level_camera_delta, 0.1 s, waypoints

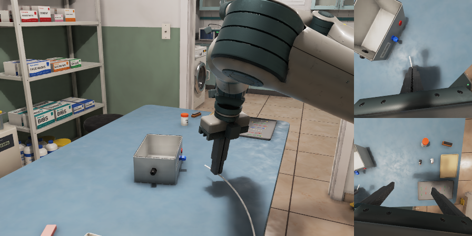R 191 238 1152, 0 100 0, 55 0 83, 128. L 114 404 785, -9 98 16, 87 0 49, 2. Camera 453, 0 31 95, 100 -1 0

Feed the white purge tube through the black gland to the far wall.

R500500500 L443495441500496500498
